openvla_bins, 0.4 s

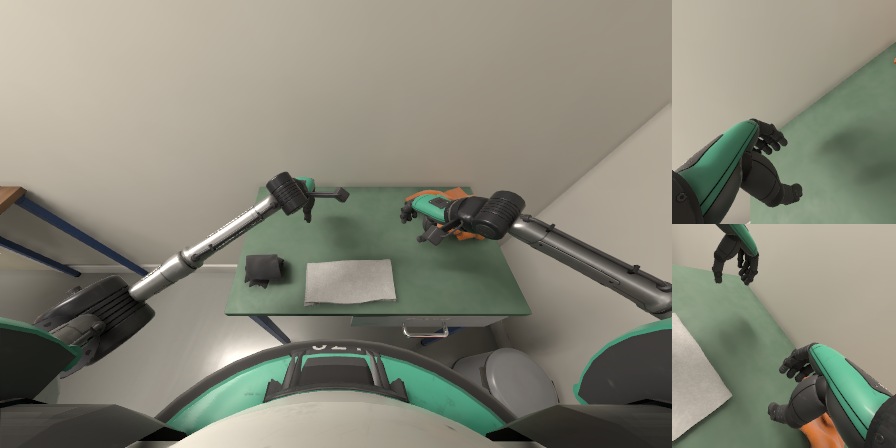R 198 11 574, -3 52 85, -42 -78 46, 46, tips 15 16 125, 21 77 125, 4 78 125, -13 78 122, -28 80 109. L -76 -47 636, -1 51 86, 0 86 -51, 60, tips 15 -9 124, 21 -84 126, 4 -85 125, -12 -85 122, -27 -87 109. Base. Head 0 53. Camera 1420, 0 -59 -81

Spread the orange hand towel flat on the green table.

128 128 128 128 128 128 123 128 128 128 128 128 128 128 128 128 128 128 128 128 128 128 128 128 128 128 128 128 160 128 128 128 128 128 128 128 128 128 128 128 128 128 128 128 131 118 126 128 128
